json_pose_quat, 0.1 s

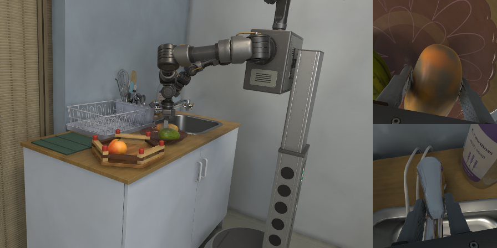R 784 -201 970, 58 6 -81, 11 -99 0, 28. L 529 176 892, 0 0 -100, 51 -86 0, 65. Base. Camera -288 1507 1311, 45 -86 -24, -87 -48 9
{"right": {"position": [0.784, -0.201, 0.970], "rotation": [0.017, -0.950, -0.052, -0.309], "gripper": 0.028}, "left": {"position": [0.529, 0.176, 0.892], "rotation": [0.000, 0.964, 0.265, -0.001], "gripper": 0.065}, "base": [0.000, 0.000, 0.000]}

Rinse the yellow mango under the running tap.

{"right": {"position": [0.784, -0.201, 0.969], "gripper": 0.000}, "left": {"position": [0.530, 0.175, 0.931], "rotation": [0.000, 0.963, 0.270, -0.001], "gripper": 0.063}}
